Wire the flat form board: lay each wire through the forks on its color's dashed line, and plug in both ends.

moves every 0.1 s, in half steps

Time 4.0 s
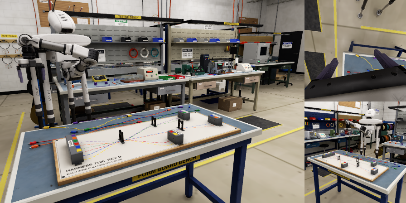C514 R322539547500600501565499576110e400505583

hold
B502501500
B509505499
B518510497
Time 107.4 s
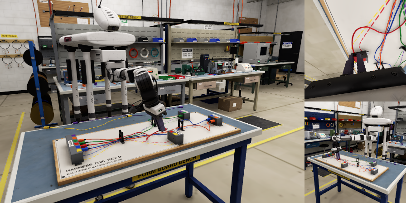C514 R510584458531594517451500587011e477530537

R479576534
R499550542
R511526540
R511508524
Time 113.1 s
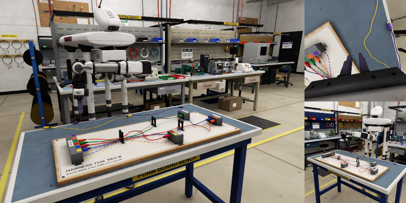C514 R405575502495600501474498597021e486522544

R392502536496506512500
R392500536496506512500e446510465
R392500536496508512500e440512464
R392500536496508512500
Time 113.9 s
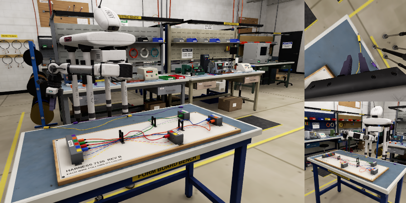C514 R357576518479598497484499599021e459524530

R422556528497506510500
R452578516
R481588506
R498576500
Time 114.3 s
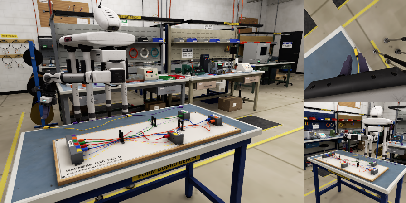C514 R346590522475597497487500599021e450531527

R500556500
R500530500
hold
hold
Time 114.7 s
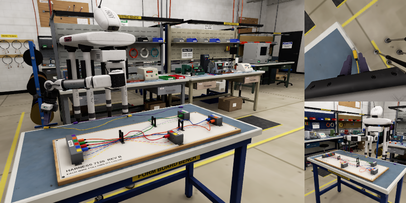C514 R346598522475597496487500599021e450535527

hold
hold
R500512500
R500526500
R500530500
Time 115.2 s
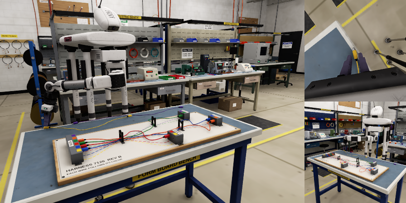C514 R346600522475597496487500599021e450536526

R500526500
R500516500
hold
hold
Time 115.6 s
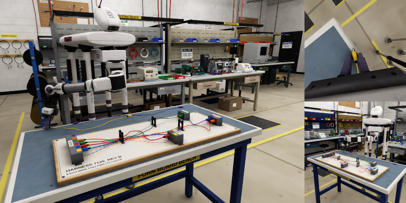C514 R346604522475597496487500599021e450538526

hold
R500498500500502500479
hold
R500500500500500500500
hold
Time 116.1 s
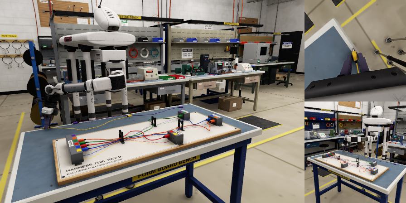C514 R346604522475597497488500599015e450538526

hold
hold
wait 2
R500486500
R500460500
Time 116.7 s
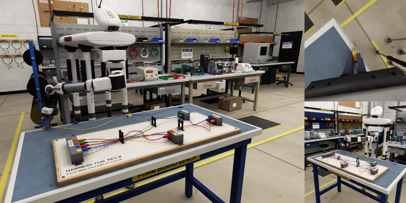C514 R346603522475597497488500599011e450538526

R502430498
R504408499
R521404491500498500500e525464507
R549420478500496500500e547470514
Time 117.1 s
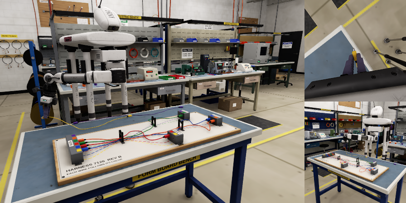C514 R347586521474597496487501599011e452530527

R577448468500492500500
R594476460500492500500
R600494457500492500500
R603500455500490500500
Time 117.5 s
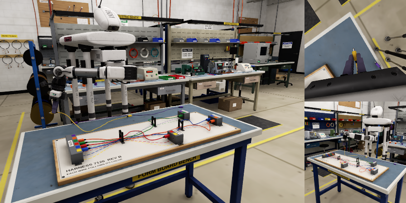C514 R363579515474596495482501598011e469528533

R603500455500490498500
R603502455500490498500
R603502455500490500500
R605502455500490500500
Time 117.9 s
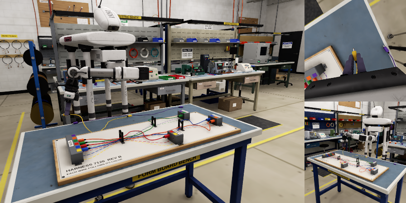C514 R387579504475596493474500597011e485529542

R603500455500492498500
R602500457500492498500e551512543
R602500457500490500500e547518542
R603502455500490500500
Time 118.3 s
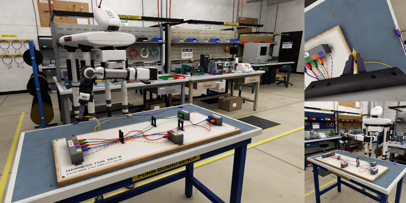C514 R409579495475597492468500595011e497532552

R603502455500490500500
R603500455500490498500
R603500455500490498500
R603500455500490500500
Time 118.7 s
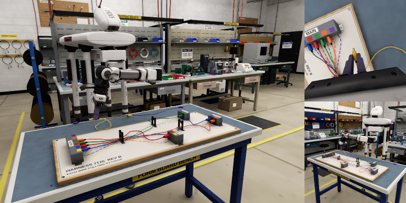C514 R428579487476597491462500593011e504533559

R602502457498490500500
R604500457498490498500
R603500455500490498500
R601500453500490500500
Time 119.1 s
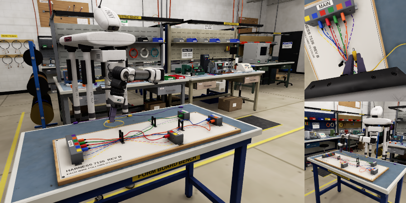C514 R450579478477597489456500590011e507534564

R568508446500492500500
R510518439
R469532445498498498500
R466548467
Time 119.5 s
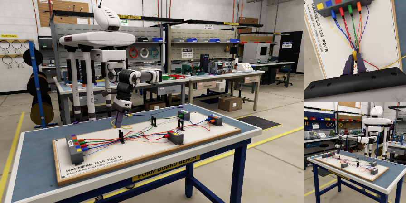C514 R460582467477597488452499588011e502535557

R482558486
R491560491
R489546472
R480522439
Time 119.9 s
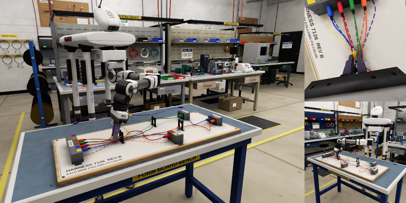C514 R456594462478597487451500587011e499541554

R469502411
R465494399
R462492404
R458494420
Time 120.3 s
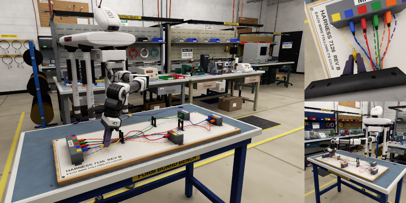C514 R449594443477597488452500588011e480540538

R455498442
R457500460
R469502478
R485500492
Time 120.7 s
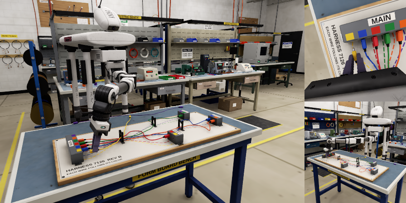C514 R441594434478597487452500587011e465539531

hold
hold
hold
hold
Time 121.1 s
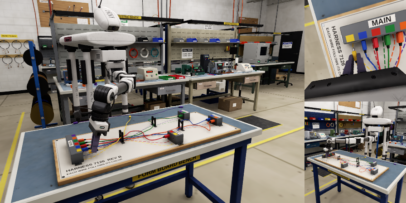C514 R441594433478597487451501587011e465539531

R489500494
R479500489
R478500487
R485500490
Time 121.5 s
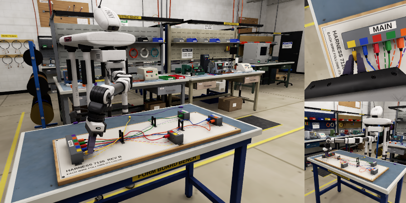C514 R437594431478597487451500587011e460539529

R487500492
R485500492
R483500492
R483500490
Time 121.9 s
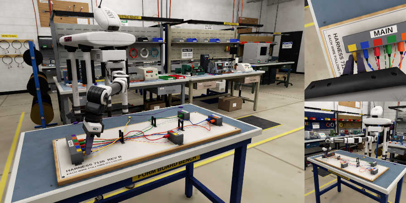C514 R435594430479597488451500587011e456539528

hold
hold
hold
R496500497
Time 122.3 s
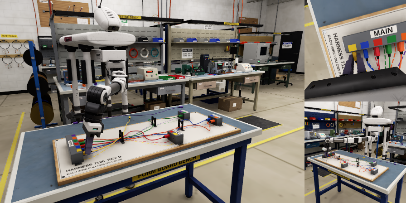C514 R435594430479597488451500587011e454539527

R502500500
R502500500
hold
hold
R500500500500500500510
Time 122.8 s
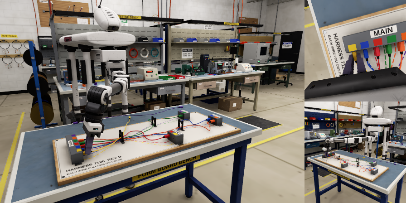C514 R435594430478597487452501587011e457539528

hold
hold
hold
R500484500
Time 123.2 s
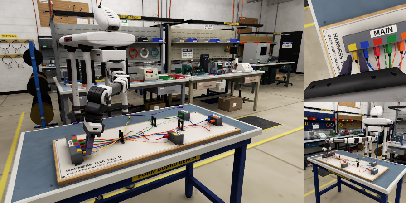C514 R436594431478597487452501587021e457539528

R500458500
R501430504500498500500
R502412516502498500500
R507418537504496497500
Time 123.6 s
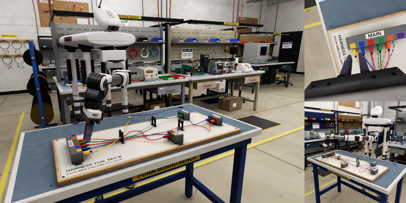C514 R436579433478597487451500587021e459533529

R512446562507492493500
R515474585509490491500
R517492601509490491500
R518498611511488491500
